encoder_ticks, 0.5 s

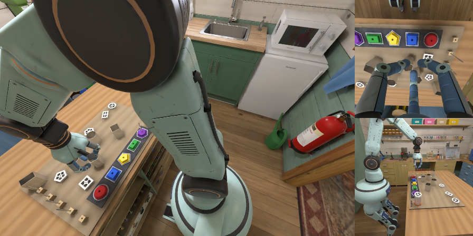R joints -15 6 117 -3 51 -44, 375 97 182, -1 -1 -100, 49 87 -1, 20, tips 0 -18 147, 16 9 146, -16 9 146. Torso joints 285. Base. Camera 2 141 669, 24 -57 -78, -92 -39 0
1879,2120,3375,2014,2625,1544,20,0,-18,147,16,9,146,-16,9,146,285,0,0,2048

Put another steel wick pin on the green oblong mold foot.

1728,2220,3267,2002,2636,1638,20,0,-18,147,15,9,147,-16,9,147,285,0,0,2048
